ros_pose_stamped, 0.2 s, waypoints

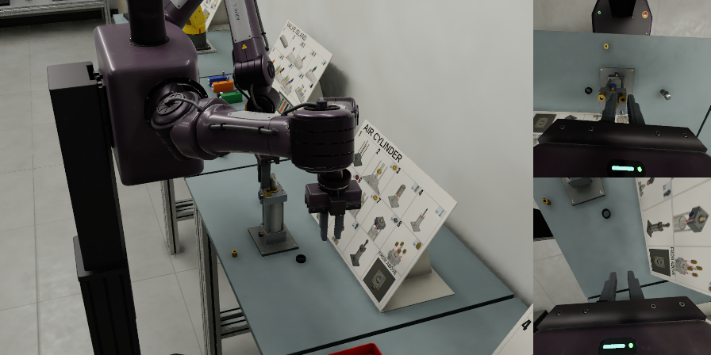R 371 -240 172, 0 0 -100, 99 -17 0, 19. L 302 14 175, 0 0 -100, 5 100 0, 18. Base. Camera -108 -1211 966, 28 81 -52, 95 -32 0
right_pose: {position: {x: 0.3707, y: -0.2396, z: 0.1724}, orientation: {x: 0.766, y: 0.643, z: 0.001, w: 0.001}}
right_gripper: {position: 0.0191}
left_pose: {position: {x: 0.3025, y: 0.0138, z: 0.1754}, orientation: {x: -0.023, y: -1.000, z: -0.001, w: 0.002}}
left_gripper: {position: 0.0180}
base: {forward: 0.0000, left: 0.0000, turn_left: 0.000}

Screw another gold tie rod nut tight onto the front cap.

right_pose: {position: {x: 0.3707, y: -0.2393, z: 0.1724}, orientation: {x: 0.765, y: 0.644, z: 0.002, w: 0.001}}
left_pose: {position: {x: 0.3020, y: 0.0148, z: 0.1776}, orientation: {x: -0.023, y: -1.000, z: -0.001, w: 0.002}}
left_gripper: {position: 0.0270}
base: {forward: -0.0001, left: 0.0000, turn_left: 0.000}
